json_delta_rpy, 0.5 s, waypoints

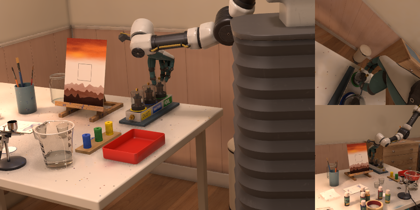R 389 -523 838, 0 1 -100, -49 -87 0, 38, tips 20 20 124, 24 74 125, 5 72 125, -9 40 59, -21 40 53. Base. Camera 205 1306 1338, 10 -95 -31, -99 -9 -6

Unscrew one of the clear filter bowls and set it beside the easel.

{"arm": {"position": {"x": 1.3, "y": -1.0, "z": 0.1}, "rotation": {"roll": -0.3, "pitch": 0.2, "yaw": 47.8}, "grip": 0.25, "thumb": {"thumb_x": -6.5, "thumb_y": 30.0, "thumb_z": -9.0}, "index": {"index_x": -1.0, "index_y": -16.0, "index_z": -3.0}, "middle": {"middle_x": 0.7, "middle_y": -13.5, "middle_z": -4.8}, "ring": {"ring_x": -1.0, "ring_y": 1.2, "ring_z": -2.5}, "little": {"little_x": 0.1, "little_y": 0.9, "little_z": -1.3}}, "base": {"forward": 0.0, "left": 0.4, "turn_left": 0.1}}
